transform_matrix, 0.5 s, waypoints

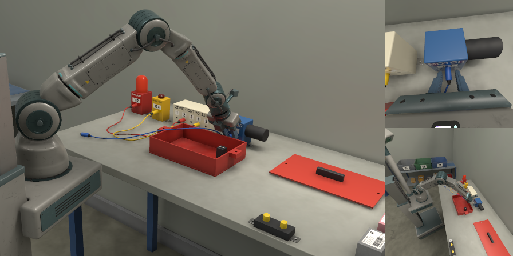R 636 -383 848, 56 -16 -82, -27 -96 0, 31. Base. Camera -874 -803 1470, 87 33 -36, 37 -93 5
matrix: 0.785 -0.274 0.556 0.636 -0.226 -0.962 -0.155 -0.383 0.577 -0.004 -0.816 0.848; gripper: 0.031
base: 0.000 0.000 0.000

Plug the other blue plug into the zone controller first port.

matrix: 0.814 -0.102 0.572 0.611 -0.086 -0.995 -0.055 -0.352 0.575 -0.004 -0.818 0.919
